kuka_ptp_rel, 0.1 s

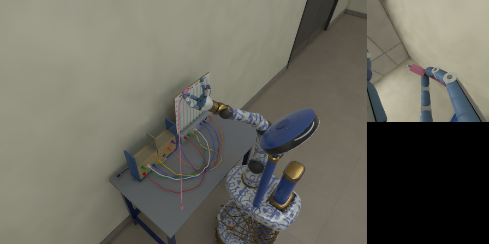R joints -101 -9 -41 66 -119 8 -73, 378 343 953, 57 61 56, 38 41 -83, 72, tips 0 -113 126, 8 -1 147, -11 -1 147. Torso joints 568. Base. Camera -263 1049 1768, 47 -50 -72, -75 -66 -3

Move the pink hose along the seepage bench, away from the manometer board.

PTP_REL {A1 0.07, A2 0.03, A3 0.17, A4 0.00, A5 0.12, A6 0.08, A7 -0.17}
GRIP(57.9)
SET_base({forward 0.3, left 9.5, turn_left 0.04})
